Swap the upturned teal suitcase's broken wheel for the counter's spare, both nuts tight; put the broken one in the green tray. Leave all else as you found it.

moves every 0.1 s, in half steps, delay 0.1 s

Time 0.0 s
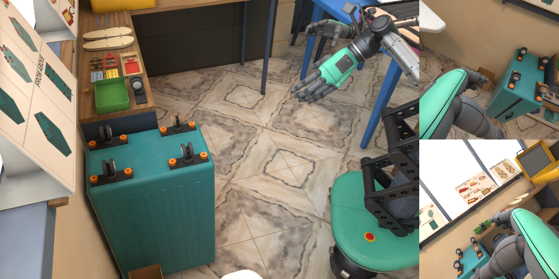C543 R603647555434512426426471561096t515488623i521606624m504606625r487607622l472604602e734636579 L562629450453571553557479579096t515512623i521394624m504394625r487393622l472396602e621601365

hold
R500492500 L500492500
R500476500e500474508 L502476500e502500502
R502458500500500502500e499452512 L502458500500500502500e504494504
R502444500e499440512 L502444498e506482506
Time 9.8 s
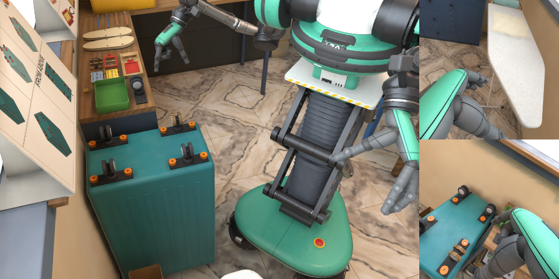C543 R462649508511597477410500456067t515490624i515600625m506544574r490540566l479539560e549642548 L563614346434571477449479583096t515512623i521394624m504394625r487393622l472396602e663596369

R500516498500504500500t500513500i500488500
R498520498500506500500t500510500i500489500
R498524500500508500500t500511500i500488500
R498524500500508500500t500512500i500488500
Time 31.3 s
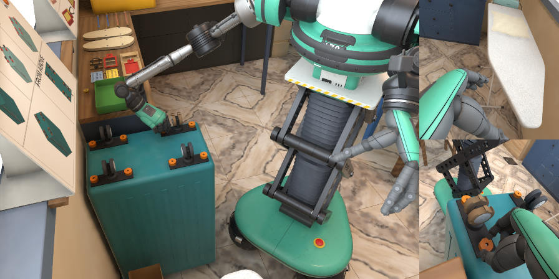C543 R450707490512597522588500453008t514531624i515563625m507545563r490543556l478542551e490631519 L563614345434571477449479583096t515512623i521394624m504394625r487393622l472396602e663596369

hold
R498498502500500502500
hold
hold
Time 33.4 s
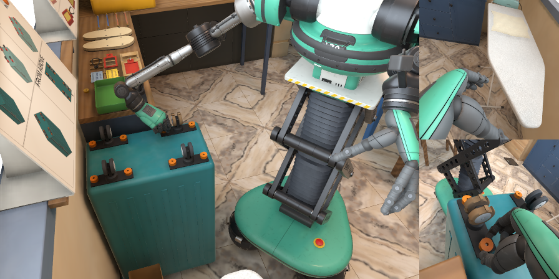C543 R450707491512597522588499453012t513528623i515566625m507545563r490543556l478542551e490631519 L563614346434571477449479584096t515512623i521394624m504394625r487393622l472396602e663596369

Ri500503500m500500506r500499503l500499503
Rm500500506r500499506l501499505
Rt501501500m500500506r500499505
R500498500t501501500m500500502r500500504l500500503
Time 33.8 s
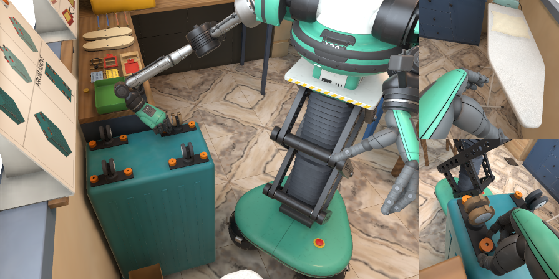C543 R450708491512597522588499453019t514523624i515571625m507545569r490541560l478540555e490631519 L563614346434571477449479584096t515512623i521394624m504394625r487393622l472396602e663596369

R498498500500512502500m500500502r500500502l500500502
R496498502500550502500m500500502r500500502
R496500504500588500500m500499503
R498500504500608500500l501500501
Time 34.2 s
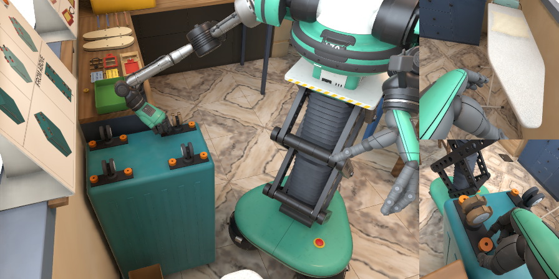C543 R450707490514597521581500442018t515524624i515571625m507544572r490541565l478540558e491631521 L563614345434571477449479583096t515512623i521394624m504394625r487393622l472396602e663596369

R500500504500614500500
R500500504498614500500l500499501
R500500504498614500500l500499501
R500500506498614502500
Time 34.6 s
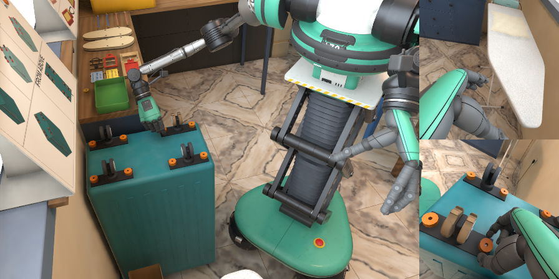C543 R450707490525597505518500402018t515524624i515570625m507543574r490541566l479540559e504635536 L563614346433571477449479584096t515512623i521394624m504394625r487393622l472396602e663596369

R500498506500604502500t500503500i500497500
R500498504498566502500t500505500i500495500
hold
R500500500500504500500t500504500i500495500
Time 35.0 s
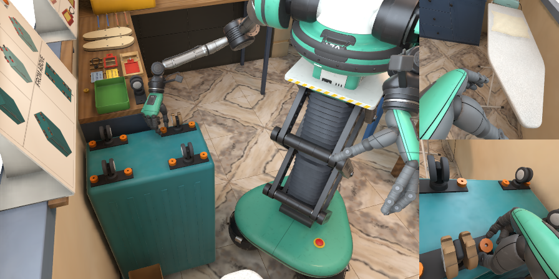C543 R450707491523597488453500412014t515526624i515568625m507543574r490541566l479539560e523639546 L563614346433571477449479584096t515512623i521394624m504394625r487393622l472396602e663596369

Rt500499500i500495500
R500500500i500495500
R500500498500488500500t500504499i500497499
R500502498500444500500t501510498i501492498m500500498r500500498l500501498
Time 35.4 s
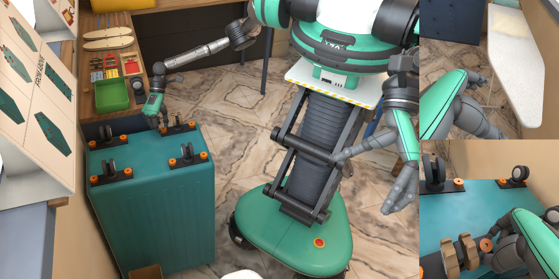C543 R450707491523597488452500412012t515526625i515564626m507543574r490541566l479539560e524640546 L563614346434571477449479583096t515512623i521394624m504394625r487393622l472396602e663596369

R500502496500400500500t501515496i502488495m500500497r500500497l501500497
R498500494500378500500t501514496i502486495l501500497
R500498494500374500500t500515496m500500497r500500497l501501497
R500496496502372500500m500500497r500500497l501500497
